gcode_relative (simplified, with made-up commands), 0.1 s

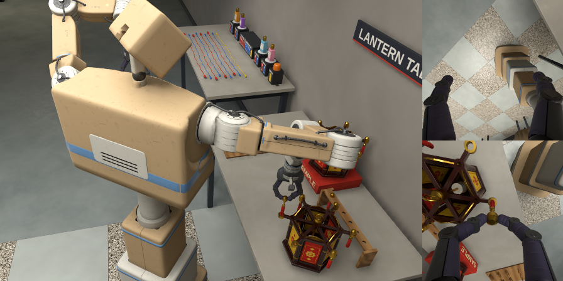R 246 -432 284, 0 0 -100, -25 97 0, 14, tips 0 -16 145, 0 14 146. L 352 280 544, 0 0 -100, 0 -100 0, 126, tips 0 75 146, 0 -74 147. Base. Camera -671 -535 1231, 72 32 -62, 43 -90 2

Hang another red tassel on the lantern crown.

T1 G91 G1 X0.0 Y0.0 Z0.0 A0.0 B0.0 C0.0 S0.0
